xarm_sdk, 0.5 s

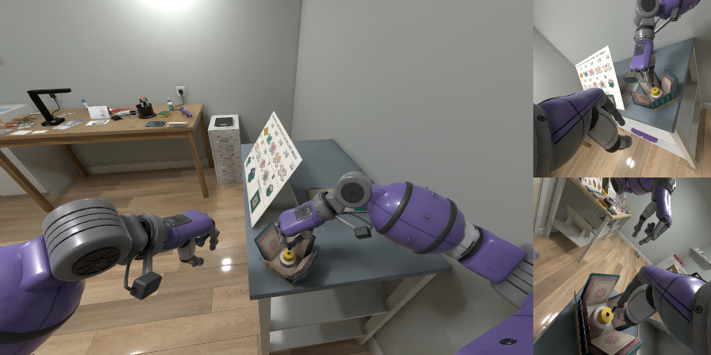R 438 -190 97, 15 4 -99, 22 97 7, 0, tips 15 37 124, 17 55 125, 6 45 63, -10 43 55. L 434 14 168, 6 -7 -100, -62 78 -9, 11, tips 15 -28 124, 15 -65 126, 7 -43 74, -10 -40 66. Base. Camera 170 -29 543, 76 -27 -60, -34 -94 0
right.set_servo_cartesian([437.6, -189.7, 96.5, 175.7, 8.0, 166.9])
right.set_gripper_position(0)
right.move_thumb(15.5, 37.0, 123.7)
right.move_index(17.0, 54.8, 125.0)
right.move_middle(6.3, 44.7, 62.8)
right.move_ring(-10.0, 43.3, 55.3)
left.set_servo_cartesian([434.2, 13.6, 167.9, -174.9, -0.1, -141.2])
left.set_gripper_position(98)
left.move_thumb(14.9, -28.2, 124.5)
left.move_index(15.1, -65.4, 125.6)
left.move_middle(6.6, -43.1, 73.8)
left.move_ring(-10.0, -40.0, 65.7)
base.move(0.0, 0.0, 0.0)

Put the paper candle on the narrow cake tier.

right.set_servo_cartesian([438.4, -189.6, 81.7, 175.7, 8.1, 166.8])
right.set_gripper_position(4)
right.move_thumb(17.0, 46.9, 120.6)
right.move_index(18.3, 45.1, 121.5)
right.move_middle(6.3, 44.7, 63.5)
left.set_servo_cartesian([434.4, 13.8, 167.8, -174.9, -0.1, -141.2])
left.set_gripper_position(95)
left.move_thumb(14.6, -27.5, 124.5)
left.move_index(15.0, -65.1, 124.8)
left.move_middle(6.5, -43.2, 74.0)
left.move_ring(-10.5, -40.2, 65.3)
base.move(-0.1, 0.0, 0.0)
